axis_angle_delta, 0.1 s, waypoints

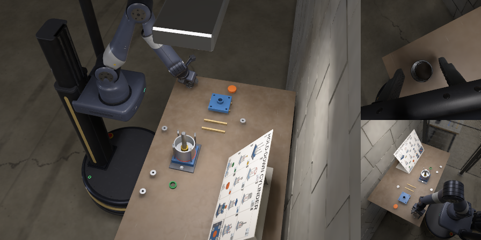R 386 194 46, 10 52 -85, 98 -18 0, 68. Base. Camera 755 -1036 1345, -21 58 -78, 96 27 -5

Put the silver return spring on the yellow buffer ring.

position: 0.0 0.0 -0.5; rotation: -0.84 0.05 -0.54 0.6
base: 0.0 0.0 0.0
